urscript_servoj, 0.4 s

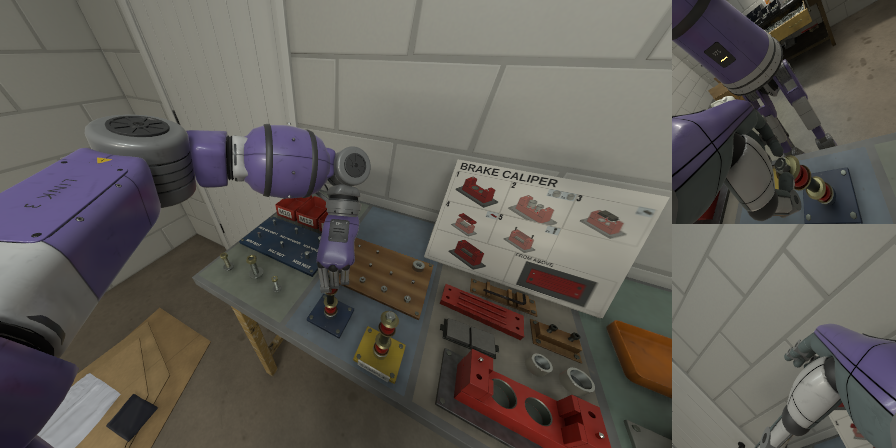R joints 39 50 21 129 -102 52 -103, 459 -226 468, 37 92 -9, 91 -35 21, 96, tips 15 -12 123, 21 106 124, 4 106 125, -13 107 122. L joints 114 34 -106 88 127 -95 -119, 410 132 146, 0 0 -100, 98 19 0, 12, tips 17 -27 107, 17 -66 108, 6 -44 74, -10 -40 66. Torso joints 480. Base. Camera 143 29 521, 73 26 -63, 33 -94 0
servoj([0.6758, 0.8744, 0.3668, 2.2544, -1.7787, 0.9067, -1.7946]) # right
rq_move(0) # right
set_thumb([0.015, -0.012, 0.123]) # right
set_index([0.021, 0.106, 0.124]) # right
set_middle([0.004, 0.106, 0.125]) # right
set_ring([-0.013, 0.107, 0.122]) # right
servoj([1.9979, 0.5911, -1.8486, 1.5299, 2.2224, -1.6503, -2.0701]) # left
rq_move(222) # left
set_thumb([0.017, -0.027, 0.107]) # left
set_index([0.017, -0.066, 0.108]) # left
set_middle([0.006, -0.044, 0.074]) # left
set_ring([-0.010, -0.040, 0.066]) # left
set_torso([0.480])
set_base([0.000, 0.000, 0.0000])

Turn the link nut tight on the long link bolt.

servoj([0.6747, 0.8737, 0.3677, 2.2549, -1.7788, 0.9069, -1.7950]) # right
servoj([2.0338, 0.8756, -1.8838, 1.7596, 2.2593, -1.1418, -1.3825]) # left
rq_move(223) # left
set_thumb([0.018, -0.028, 0.107]) # left
set_index([0.017, -0.065, 0.108]) # left
set_ring([-0.010, -0.040, 0.065]) # left
set_base([0.000, 0.000, -0.0001])
